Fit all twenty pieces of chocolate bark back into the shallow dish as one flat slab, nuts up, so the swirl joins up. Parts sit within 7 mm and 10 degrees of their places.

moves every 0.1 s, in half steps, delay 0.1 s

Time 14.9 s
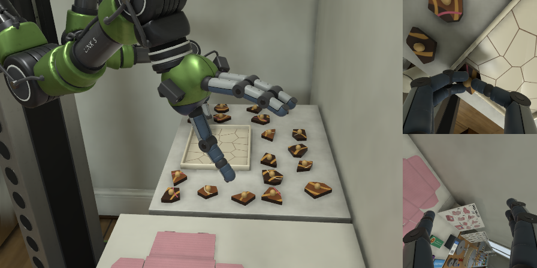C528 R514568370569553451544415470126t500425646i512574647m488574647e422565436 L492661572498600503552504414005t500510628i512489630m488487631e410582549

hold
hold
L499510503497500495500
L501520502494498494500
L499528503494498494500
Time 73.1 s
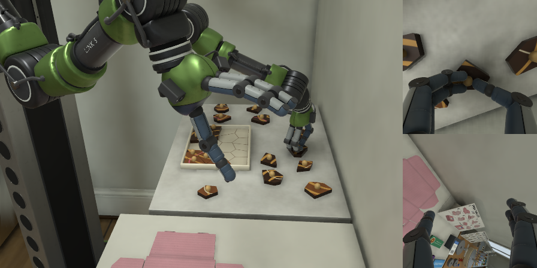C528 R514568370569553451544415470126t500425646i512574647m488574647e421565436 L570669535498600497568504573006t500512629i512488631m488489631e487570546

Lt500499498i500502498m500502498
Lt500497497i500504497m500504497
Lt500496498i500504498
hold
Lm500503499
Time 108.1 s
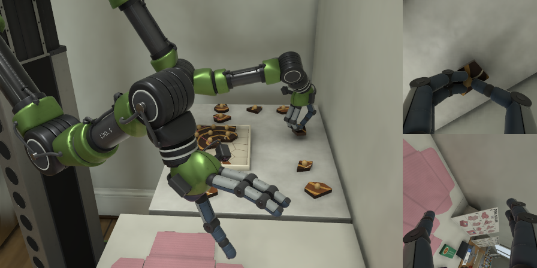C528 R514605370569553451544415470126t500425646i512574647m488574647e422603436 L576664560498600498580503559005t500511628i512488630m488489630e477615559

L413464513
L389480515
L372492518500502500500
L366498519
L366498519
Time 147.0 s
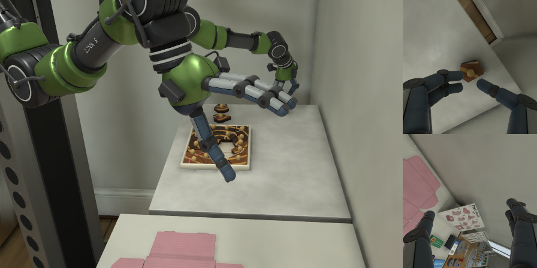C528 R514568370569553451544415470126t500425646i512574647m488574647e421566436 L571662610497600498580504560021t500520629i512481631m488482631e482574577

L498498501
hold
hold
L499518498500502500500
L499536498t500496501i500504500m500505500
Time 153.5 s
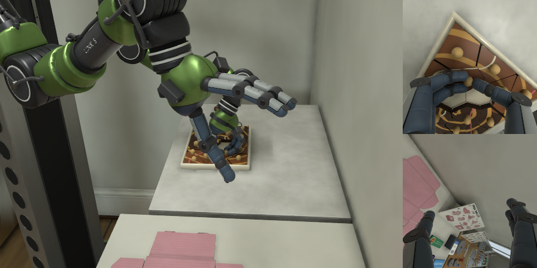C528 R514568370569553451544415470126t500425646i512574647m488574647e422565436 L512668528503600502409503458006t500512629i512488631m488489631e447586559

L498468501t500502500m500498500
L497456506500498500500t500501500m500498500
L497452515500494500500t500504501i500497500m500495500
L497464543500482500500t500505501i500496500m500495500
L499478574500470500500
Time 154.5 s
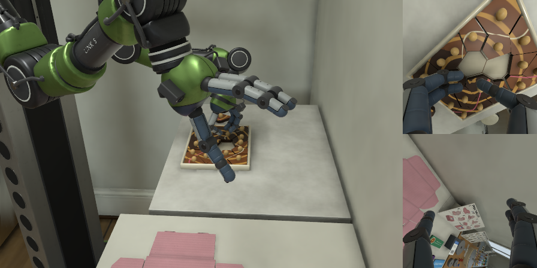C528 R514568370569553451544415470126t500425646i512574647m488574647e422565436 L512659549502600502426503433021t500519630i512481631m488482631e439587562

L501500647502442499500
L501498647502442499500
L501498647503442501500
L501498647503442501500
L501500647503444501500
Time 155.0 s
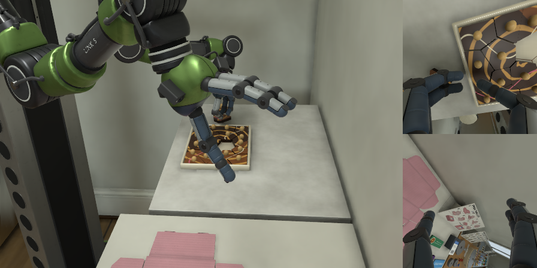C528 R514568370569553451544415470126t500425646i512574647m488574647e422565436 L513659582501600502463502407021t500519630i512481631m488482631e441587564

L504500648502442499500
L502500644502444499500
L502502628502450499500
L501506606503458501500
L500512572503472501500
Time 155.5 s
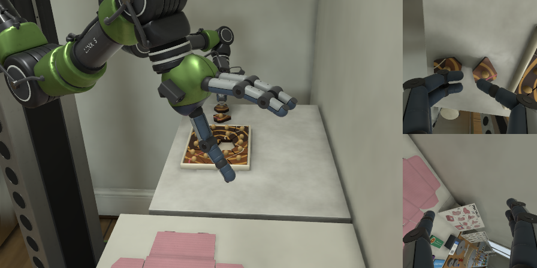C528 R514568370569553451544415470126t500425646i512574647m488574647e422565436 L513660611500600502501502400021t500519630i512481631m488482631e449586574

L499514542503482501500
L499510519
hold
hold
hold
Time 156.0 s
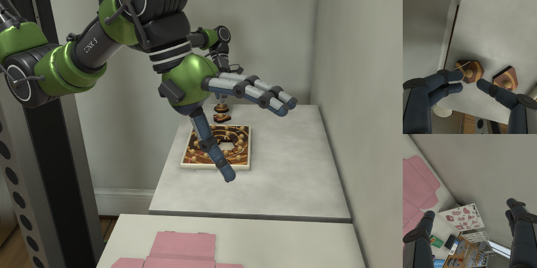C528 R514568370569553451544415470126t500425646i512574647m488574647e422565436 L513662619499600503512503401021t500519630i512481631m488482631e451585576

hold
hold
L496500498
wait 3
L498516501
L497534502t500496500i500505500m500505500
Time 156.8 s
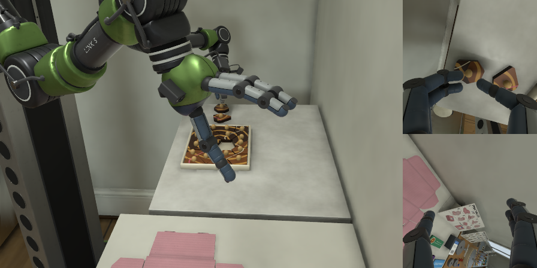C528 R514568370569553451544415470126t500425646i512574647m488574647e422565436 L513662618499600504512504401021t500519630i512481631m488482631e451585576

L497542502t500495500i500506500m500506500
L496536500t500495500
L497524499t500495500i500506500m500506500
Lt500495500i500506500m500506500
Lt500495500i500500499m500506500
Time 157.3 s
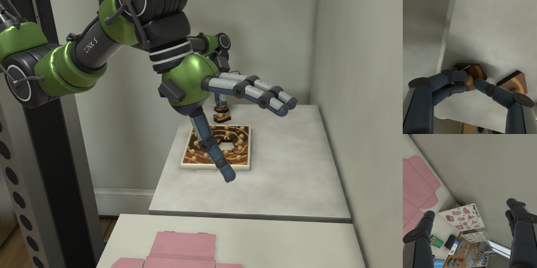C528 R514568370569553451544415470126t500425646i512574647m488574647e422565436 L513669618499600503512504401009t500514630i512488631m488488631e452584578

Lt500499499i500501498m500501498
Lt500498498i500503497m500502497
Lt500496497i500506497m500504496
hold
L498500501m500504498
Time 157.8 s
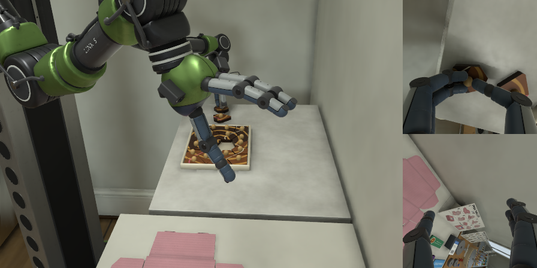C528 R514568370569553451544415470126t500425646i512574647m488574647e422565436 L513670618499600504512504401005t500511628i512489630m488490630e452584578

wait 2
L498484501
L497470499
L498458497
L497454486
L497454463
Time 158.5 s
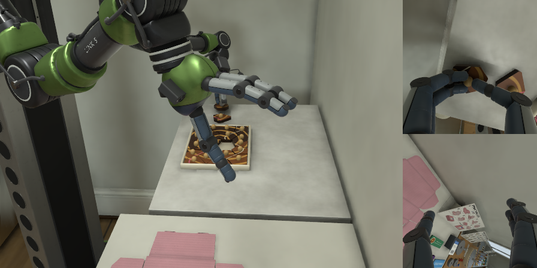C528 R514568370569553450544415470126t500425646i512574647m488574647e422565436 L513665618499600504512504401005t500511628i512489631m488490631e451585576

L498454436
L498466404
L498480379
L496494364
L496498357
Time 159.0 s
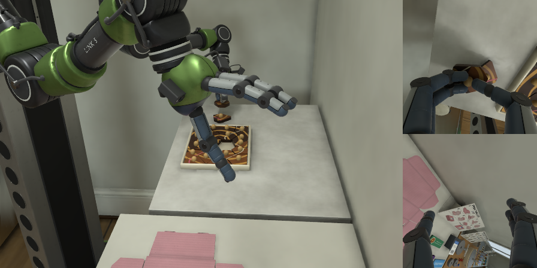C528 R514568370569553450544415470126t500425646i512574647m488574647e422565436 L513658605499600504512504401005t500511628i512489631m488490631e444587568

L496498357
L496498357
L496500357
L496500357
L498500356
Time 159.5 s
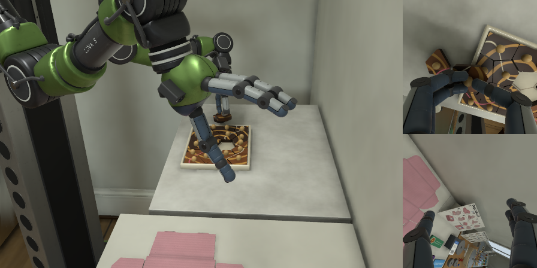C528 R514568370569553450544415470126t500425646i512574647m488574647e422565436 L513658572499600505512505401005t500511628i512489631m488490631e430587560

L498500360
L498504376
L498508400
L500512431
L499514459
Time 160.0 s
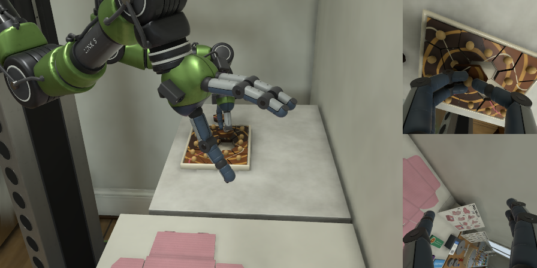C528 R514568369569553451544415470126t500425646i512574647m488574647e422565436 L513659546499600505512505401005t500511628i512489631m488490631e427587562

L499512482
L499506494
hold
hold
hold
hold
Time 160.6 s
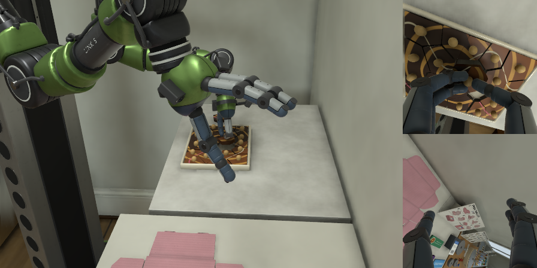C528 R514568370569553451544415470126t500425646i512574647m488574647e422565436 L513661542499600504512504401005t500511628i512489631m488490631e427587563

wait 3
L499512503
L499522503
L499530503
L498528501
L499522503
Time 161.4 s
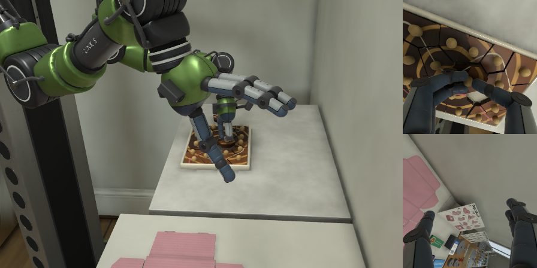C528 R514568370569553451544415470126t500425646i512574647m488574647e422565436 L514665543499600504512504401005t500511628i512489631m488490631e428587563

L502516503
L502512503
L502508503
hold
hold
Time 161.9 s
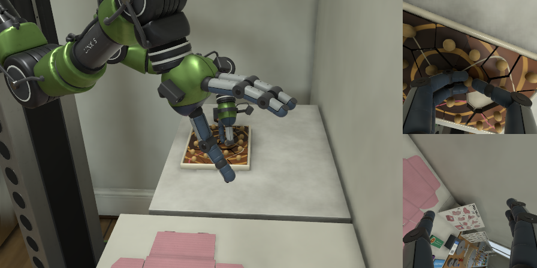C528 R514568370569553451544415470126t500425646i512574647m488574647e422565436 L514668543499600504512504401005t500511628i512489631m488490631e429587562

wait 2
Lt500498499i500503498m500502499
L498498501t500499500i500501500m500501500
Lt500501500i500499500m500499500
L498494501t500503500i500497500m500497500
L498482501
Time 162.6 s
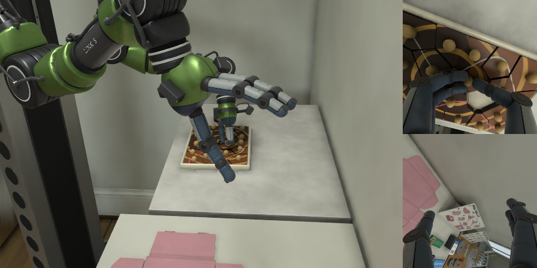C528 R514568370569553451544415470126t500425646i512574647m488574647e422565436 L514668543499600504512504401008t500513629i512487631m488488631e430587562

L498466501
L499456505m500498500
L496456514t500504501i500496500m500495500
L494468542500496500500t500505501i500496500m500495500
L494478575500492500500i500496500
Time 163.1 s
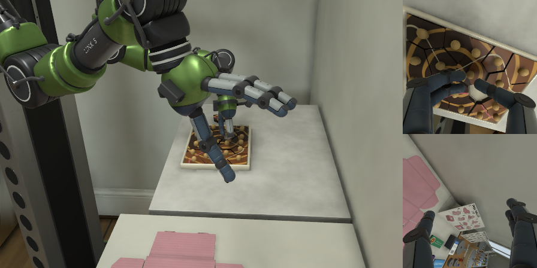C528 R514568369569553451544415470126t500425646i512574647m488574647e422565436 L514661544500600504512504401015t500516629i512484631m488484631e428587562

L495490609500490500500
L496494629500488500500
L495498639500488500500
L493500645502486499500
L493500645503486501500
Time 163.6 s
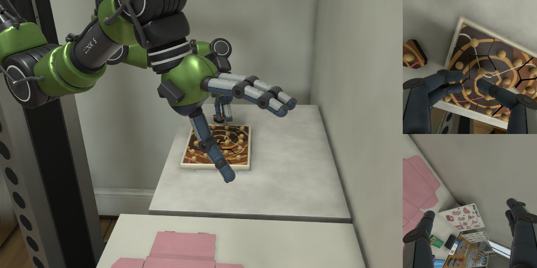C528 R514568370569553451544415470126t500425646i512574647m488574647e422565436 L513659570500600502520502402021t500519630i512481631m488482631e429587560

L494500642503486501500
L494502626503488501500
L493508605
L495514572503494501500
L497514543
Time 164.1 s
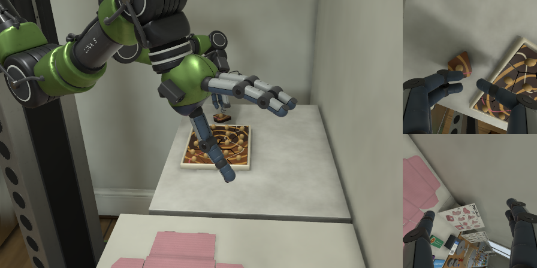C528 R514568370569553451544415470126t500425646i512574647m488574647e422565436 L512660593499600503528503404021t500519630i512481631m488482631e436587562

L498510520
hold
L499500503500500500500
L498500501
hold
hold
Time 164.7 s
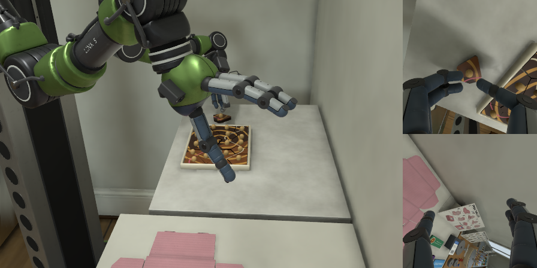C528 R514568370569553451544415470126t500425646i512574647m488574647e422565436 L512662597499600503529504404021t500519630i512481631m488482631e438587564

hold
L497518499
L497536499t500496500i500505500m500505500
L497544499t500495500
L500536500t500495500i500505500m500505500
L497524499t500495500i500505500m500505500
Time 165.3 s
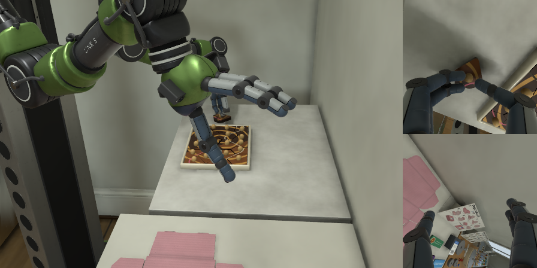C528 R514568370569553451544415470126t500425646i512574647m488574647e422565436 L512667597499600503529503404013t500516630i512485631m488486631e439587564

Lt500495500i500505500m500505500
L497504499t500495500i500505500m500505500
Lt500499500i500501499m500501499
Lt500498498i500502498m500503498
Lt500496497i500504497m500504497
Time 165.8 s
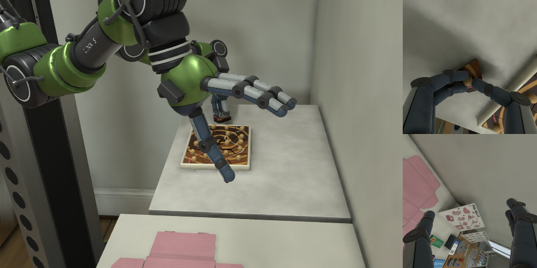C528 R513568369569553451544415470126t500425646i512574647m488574647e422565436 L512669597499600503529503404006t500511629i512488631m488489631e440587565

Lt500496497
Li500505498m500505498
Lt500496498
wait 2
L498486501
L497470499
L498458497500502500500
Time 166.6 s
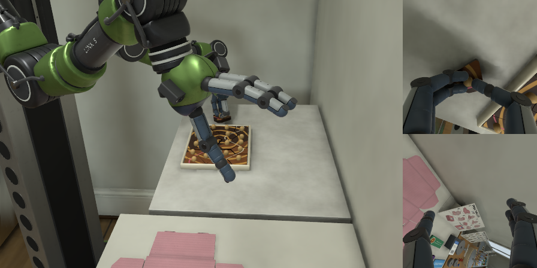C528 R514568370569553451544415470126t500425646i512574647m488574647e422565436 L512668597499600503529504404005t500511628i512489631m488489631e440587564

L496454489500506500500
L491452468500520500500
L488454442500536500500
L482466409500556500500
L479482383500572500500
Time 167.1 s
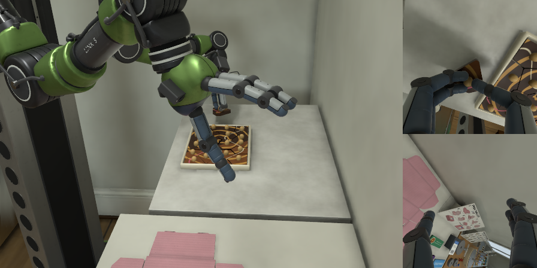C528 R514568370569553450544415470126t500425646i512574647m488574647e422565436 L511660591500600504516504401005t500511628i512489631m488489631e437587562

L477494368500582500500
L474498363498588501500
L473498361498588501500
L473498361498588501500
L475500360498588501500
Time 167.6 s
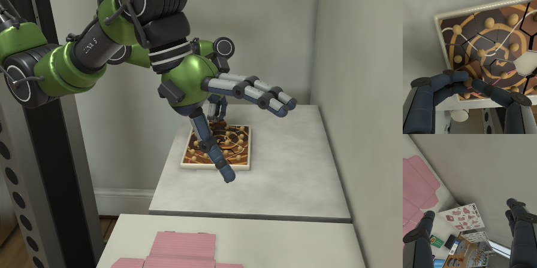C528 R514568369569553450544415470126t500425646i512574647m488574647e422565436 L506658561502600505453505412005t500511628i512489631m488489631e429587561

L474500363497586502500
L478504377497576502500
L482506400496564500500
L488512431497544499500
L492516461497526499500
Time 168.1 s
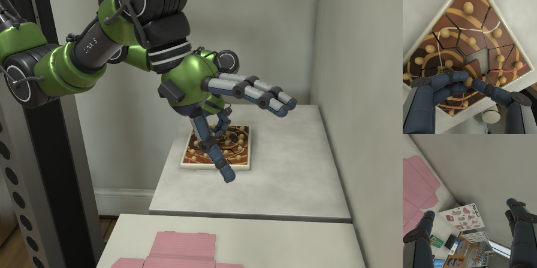C528 R514568369569553451544415470126t500425646i512574647m488574647e422565436 L503659538503600503417504444005t500511628i512489631m488489631e431587563

L496512481
L499506494498504501500t500496499m500505497
hold
hold
hold
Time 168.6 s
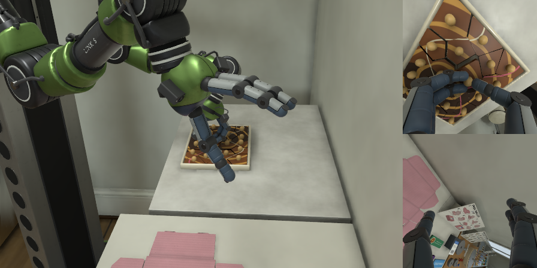C528 R514568370569553451544415470126t500425646i512574647m488574647e422565436 L502661534503600502413503451005t500511629i512489631m488489631e434587563

L498512501503500501500
L498524501504500500500
L498530501504500500500
L498528501504500500500
L498522501
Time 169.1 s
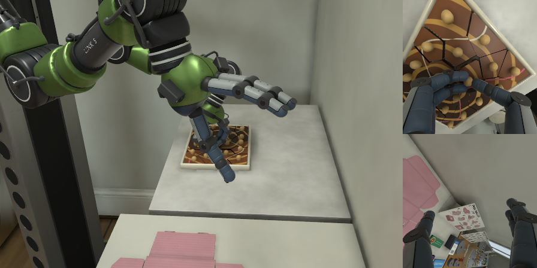C528 R514568369569553451544415470126t500425646i512574647m488574647e422565436 L502665534503600504413504451005t500511629i512489631m488489631e435587563

L498518501
L498512501
L498508501
hold
hold
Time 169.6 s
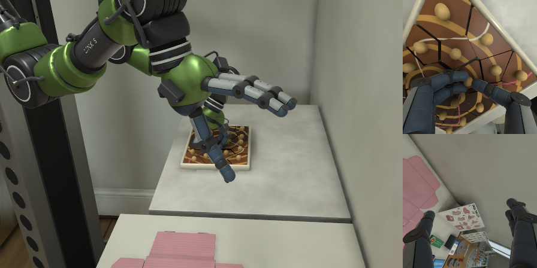C528 R514568370569553451544415470126t500425646i512574647m488574647e422565436 L502668535503600505413505451005t500511629i512489631m488489631e436587562

hold
Lt500498499i500502498m500503498
L498498501t500500501i500501500m500501500
Lt500502500i500498500m500498500
L498496501t500503500i500497500m500497500
L498482501t500503500i500497500m500497500
L497468499m500498500
L494456497498500497500i500499500m500498500
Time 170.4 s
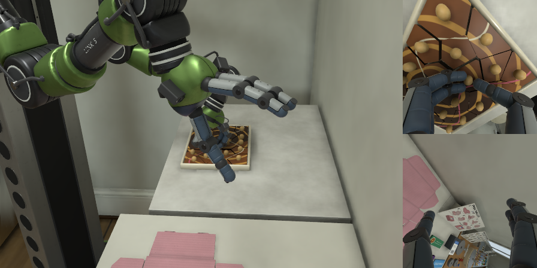C528 R514568369569553451544415470126t500425646i512574647m488574647e422565436 L502666534503600505413505451011t500514629i512486631m488486632e435587562

L489450493496500493500t500504500i500497499m500496499
L479430487493500488500t500512500i500489499m500488499
L469406478490500483500t500517500i500484499m500484499
L458380471486500480500t500513500i500487500
L450368464485500478500m500493500
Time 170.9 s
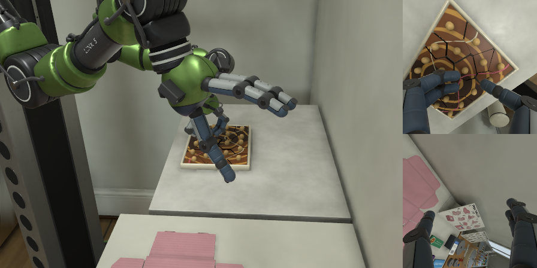C528 R514568370569553451544415470126t500425646i512574647m488574647e422565436 L498650531512599500413510451041t500530630i512472630m488471630e424586566

L440372456484500484500
L430392446486500492500
L413432428495500507500
L396472412506502522500
L385498400513502527500
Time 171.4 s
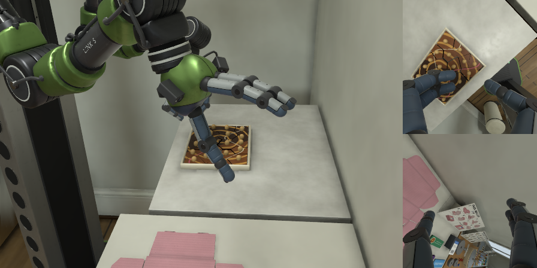C528 R513568370569553451544415470126t500425646i512574647m488574647e422565436 L483631518515599494414510450046t500532629i512469630m488469631e416584574

L381506398516502523500
L390506409512500516500
L405504423
L430502446
L454500464
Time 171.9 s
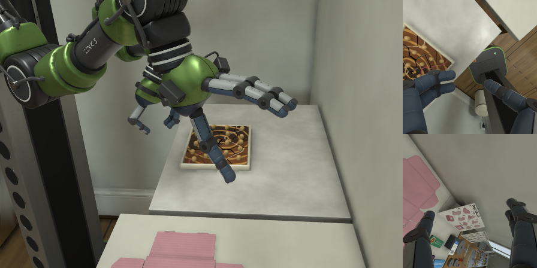C528 R514568369569553451544415470126t500425646i512574647m488574647e422565436 L462632500504600503413505451046t500532629i512469630m488469631e425585578

L476500482
hold
hold
hold
L498500501
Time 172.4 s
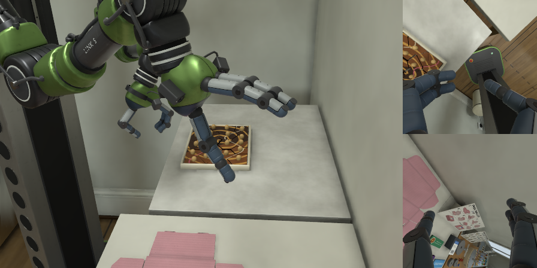C528 R514568369569553451544415470126t500425646i512574647m488574647e422565436 L460632498503600502413504451046t500532629i512469630m488469631e426585578

hold
hold
hold
hold
hold
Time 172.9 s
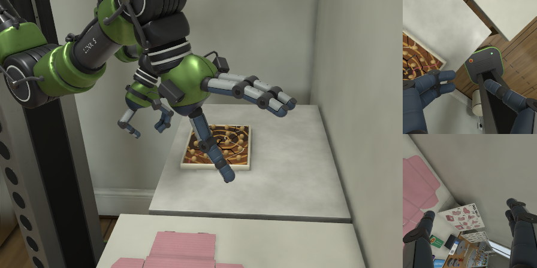C528 R513568369569553451544415470126t500425646i512574647m488574647e422565436 L459632498503600502413504451046t500532629i512469630m488469631e426585578

done
